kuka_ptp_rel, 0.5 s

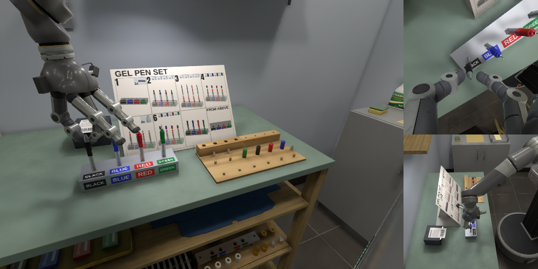R joints -25 55 -20 74 -1 68 128, 698 142 149, -6 -5 -100, -80 -59 7, 19, tips 0 -22 176, 30 125 157, 0 20 178, -30 125 157. Torso joints 868. Camera 169 194 389, 69 -56 -46, -62 -79 3

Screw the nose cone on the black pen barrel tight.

PTP_REL {A1 5.23, A2 -3.22, A3 11.21, A4 4.04, A5 -11.92, A6 -7.80, A7 -46.06}
GRIP(19.5)
